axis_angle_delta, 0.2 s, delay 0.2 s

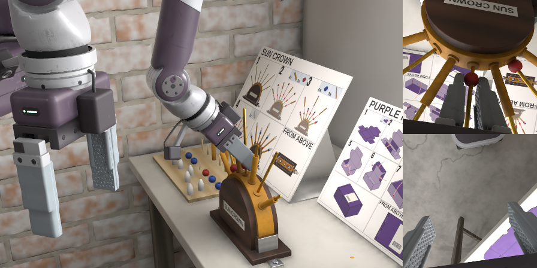R 334 -104 1074, 0 0 -100, 0 100 0, 94. L 349 393 920, 47 44 -77, -67 74 1, 17. Base. Camera 653 -516 1317, -37 86 -34, 92 38 -5

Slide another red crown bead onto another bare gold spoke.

right position: 0.0 0.0 0.0
left position: -0.1 -0.1 -0.6; rotation: -0.55 -0.30 -0.78 0.5; gripper: 3.2
base: 0.0 0.0 0.0
